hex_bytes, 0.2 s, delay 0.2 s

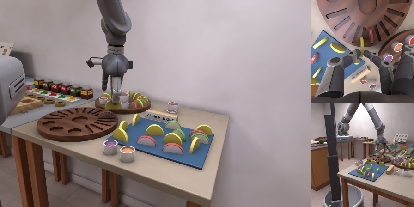R -148 220 755, -3 99 10, -32 -11 94, 5, tips 0 -16 176, 30 114 166, 0 13 178, -30 114 166. Base. Camera 333, 2 29 96, 100 -7 0

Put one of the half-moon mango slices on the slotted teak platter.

81D7F78D38047FF818FFF800800800800800800800800800800800800800800800
